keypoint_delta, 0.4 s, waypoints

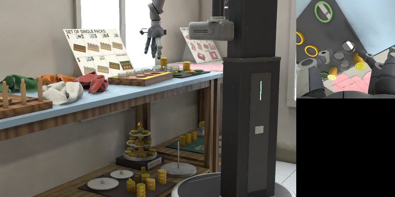R 47 172 2553, 1 100 -1, -27 1 96, 79, tips 0 -52 176, 30 125 157, 0 50 178, -30 125 157. Base. Camera 277, 0 17 99, 100 1 0

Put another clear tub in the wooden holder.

R504515514498501498496499507t500500500i500500500m500500500r500500500 B500500500
